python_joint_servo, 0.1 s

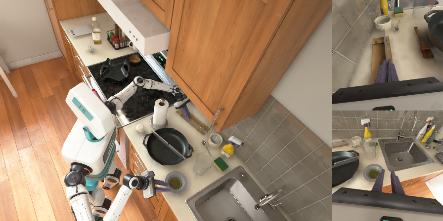R joints 90 54 -68 129 -116 76 54, 514 -136 229, 71 28 -64, 37 -93 0, 23. L joints 89 72 -108 57 -35 51 -73, 588 532 30, 60 -39 -70, -55 -83 -1, 7. Torso joints 388. Base. Camera 458 -599 1473, -3 62 -78, 97 20 11
right.servo_j([1.565, 0.950, -1.191, 2.252, -2.029, 1.330, 0.934])
right.gripper.move(0.023)
left.servo_j([1.556, 1.263, -1.887, 0.994, -0.602, 0.885, -1.273])
left.gripper.move(0.007)
torso.move(0.388)
base.move(0.000, 0.000, 0.000)

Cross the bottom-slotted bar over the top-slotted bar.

left.servo_j([1.569, 1.268, -1.889, 1.003, -0.617, 0.888, -1.257])
left.gripper.move(0.000)
